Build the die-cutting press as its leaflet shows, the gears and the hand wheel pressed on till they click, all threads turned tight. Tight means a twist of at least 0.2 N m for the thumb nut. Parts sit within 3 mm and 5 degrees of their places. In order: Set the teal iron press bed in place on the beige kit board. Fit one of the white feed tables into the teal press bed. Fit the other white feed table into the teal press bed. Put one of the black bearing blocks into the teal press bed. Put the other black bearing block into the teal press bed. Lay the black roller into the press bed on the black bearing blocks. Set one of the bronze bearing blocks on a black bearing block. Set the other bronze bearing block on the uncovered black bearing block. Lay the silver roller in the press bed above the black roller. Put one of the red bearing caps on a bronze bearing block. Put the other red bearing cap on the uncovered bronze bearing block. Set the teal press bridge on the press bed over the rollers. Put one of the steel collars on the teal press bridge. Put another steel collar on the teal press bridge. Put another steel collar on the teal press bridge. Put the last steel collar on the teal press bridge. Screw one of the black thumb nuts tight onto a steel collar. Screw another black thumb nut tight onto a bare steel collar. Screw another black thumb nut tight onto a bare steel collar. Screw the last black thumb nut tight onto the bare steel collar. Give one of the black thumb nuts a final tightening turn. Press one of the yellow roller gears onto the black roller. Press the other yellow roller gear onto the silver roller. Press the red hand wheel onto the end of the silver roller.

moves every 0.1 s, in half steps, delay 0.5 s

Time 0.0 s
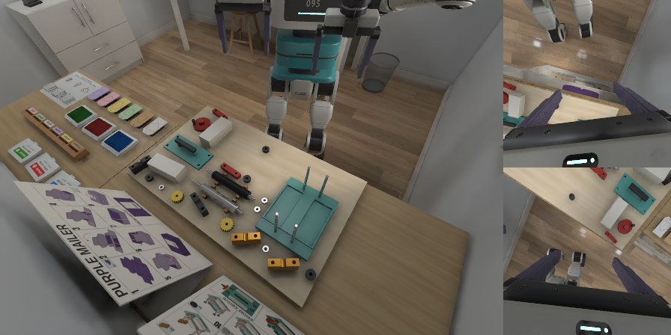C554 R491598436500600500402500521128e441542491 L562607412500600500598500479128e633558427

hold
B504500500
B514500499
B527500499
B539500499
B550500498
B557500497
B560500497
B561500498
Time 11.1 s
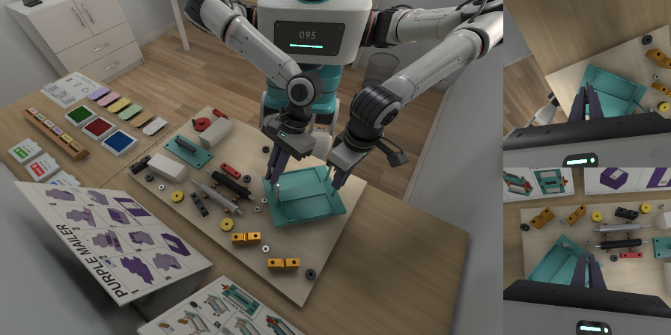C554 R507636334473594479438500578008e472550398 L553637328500600501422501437007e614553369

R517486544499528502500e518490505 L493486501497530501500
R518486542500528500500e519490504 L490486501498530499500
R519486543500528500500e519490504 L490486501498528499500
R520486541500530500500e520490505 L489486503497528501500
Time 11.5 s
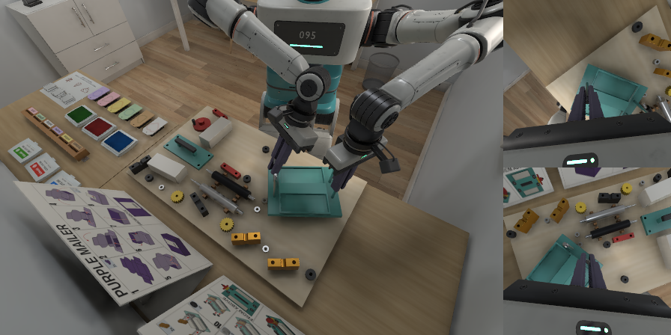C554 R509636343469594486457500590008e475547399 L552637327500600501410501457007e614555368

R521486540500530500500e521492503 L488486505499530502500
R522486538500528500500e520494502 L486486504500530500500
R523486536498528499500e519492504 L484486505497530501500
R523488536498528499500e520494502 L484486507497528501500
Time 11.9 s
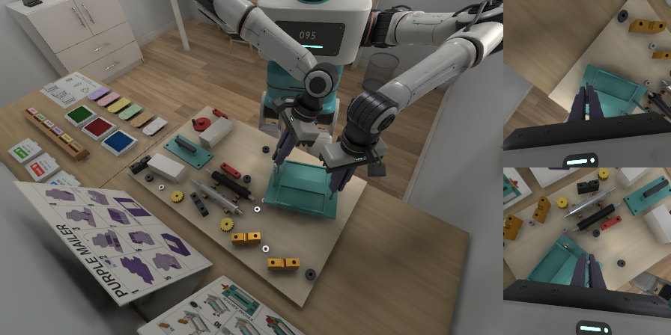C554 R512637352467594493479500598008e479546399 L551638326500600501402501479007e612556368

R526486535500530500500e520496502 L486486508500528500500
R527486534500530500500e520498502 L483488509500528500500
R525488530500528500500e517498503 L483488509497528501500
R522486526497524501500e517496503 L483486509497526501500
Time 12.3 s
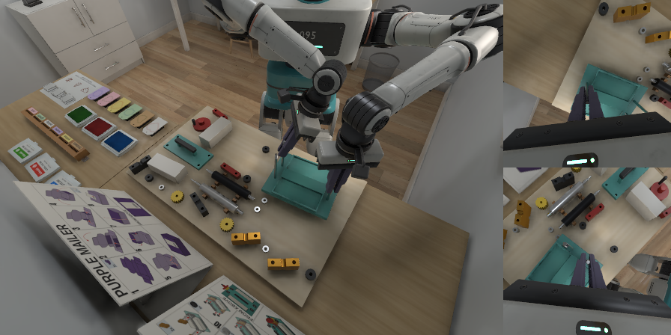C554 R517637360466594501502500600008e483545400 L548638326500600501400500502007e610558367

R520486522500518500500e512496502 L488486509497520501500
R515486515500512500500e511496501 L492486509500512500500
R507486508500506500500e506496501 L496486507500506500500
Re503496502
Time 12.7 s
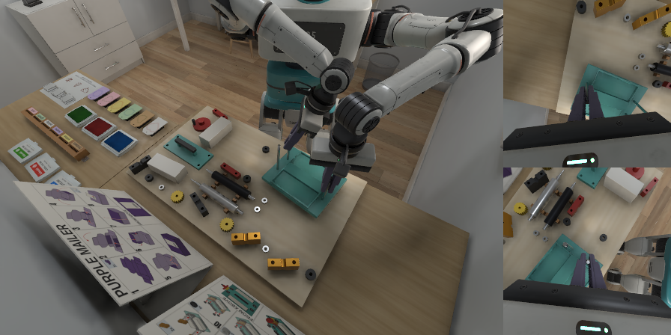C554 R522638367467594509525500597008e486545400 L545639327500600501403500524007e608559366

L498484503
hold
hold
hold
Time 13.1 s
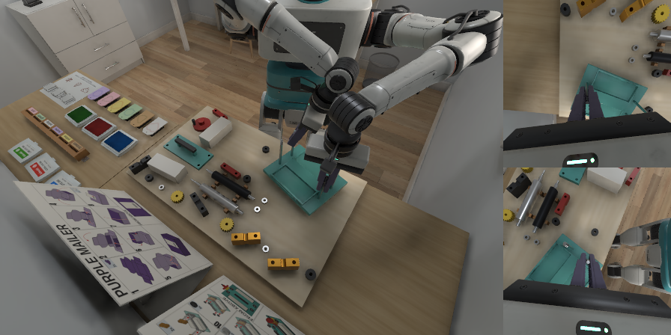C554 R525638370468594513537499593008e489545400 L543639328500600501407500537007e607560366

R503494504 L500492504
R503502504 L500502504
R503508504 L500506504
R503506502e499516490 L501504503
R503504502e492518489 L501502503
R503502504 L500502504
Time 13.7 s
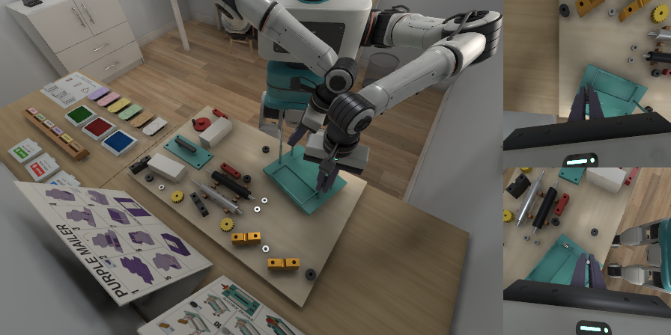C554 R525638370468594513537500593008e489545400 L542639328500600501407500537007e606560366

R503496504 L500496504
hold
hold
R501504503500500500518 L500504504500500500518
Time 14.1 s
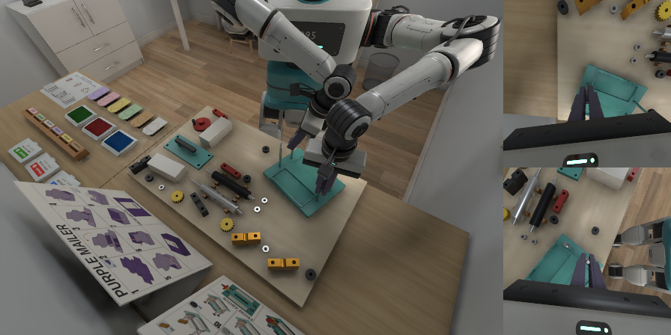C554 R525643370468594513537500593008e489547398 L542644328500600500407500537007e606562365

hold
hold
hold
hold
hold
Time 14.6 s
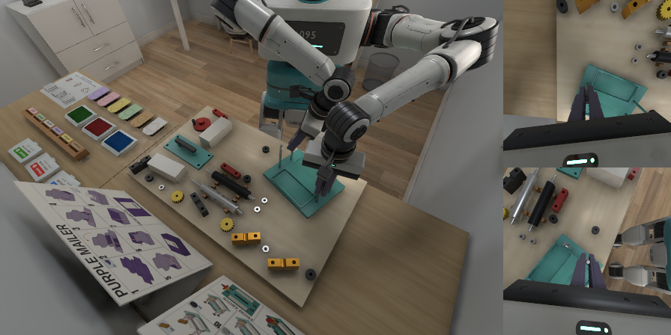C554 R525644370468594513537500593008e488549397 L542645328500600500407500537007e606563365

hold
hold
R499486502 L502488501
R500464500 L502468501
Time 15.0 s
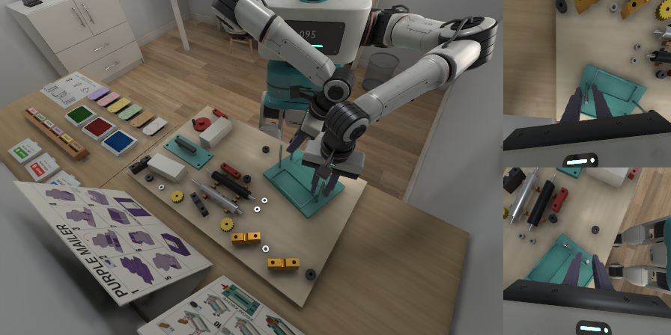C554 R525644371468594513537500593026e488549397 L542645328500600500407500537025e606563365

R497434501 L504440500
R493404505 L508414498
R471404516502492497540 L532406493500500500534
R437430531508478491540 L565420486e546464521
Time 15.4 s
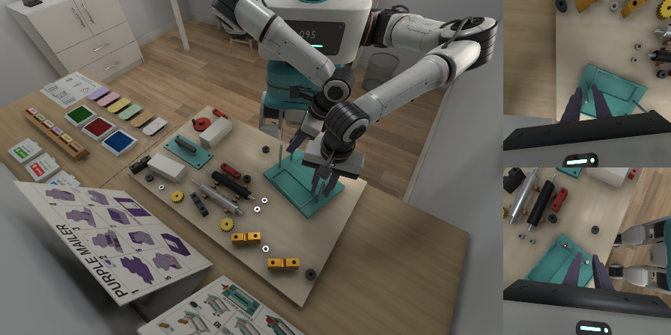C554 R525644371468594513537500593026e488549397 L542645328500600500407500537025e606563365

R414470543512466484540 L591444480
R405510547514454478540 L605464476
R402534548515448477522e360524541 L608480476
R404544549515446474500e364538550 L602492477
